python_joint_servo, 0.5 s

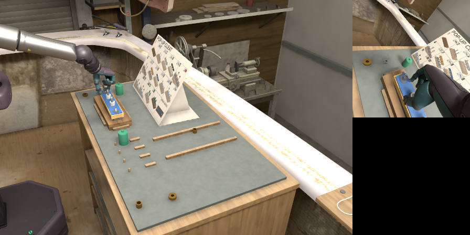R joints 74 54 64 92 -20 40 -53, 548 -185 107, 0 0 -100, 82 57 0, 26, tips 15 19 124, 15 77 126, 6 43 74, -10 40 66, -21 39 60. Torso joints 706. Base. Camera 275 -1570 792, 36 78 -52, 91 -42 0
arm.servo_j([1.289, 0.940, 1.111, 1.607, -0.352, 0.696, -0.919])
arm.gripper.move(0.026)
arm.move_thumb(0.015, 0.019, 0.124)
arm.move_index(0.015, 0.077, 0.126)
arm.move_middle(0.006, 0.043, 0.074)
arm.move_ring(-0.010, 0.040, 0.066)
arm.move_little(-0.021, 0.039, 0.060)
torso.move(0.706)
base.move(0.000, 0.000, 0.000)

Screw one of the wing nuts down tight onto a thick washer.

arm.servo_j([1.357, 0.872, 1.141, 1.761, -0.330, 0.620, -0.901])
arm.gripper.move(0.023)
arm.move_index(0.015, 0.073, 0.125)
arm.move_middle(0.006, 0.044, 0.074)
arm.move_little(-0.021, 0.039, 0.059)
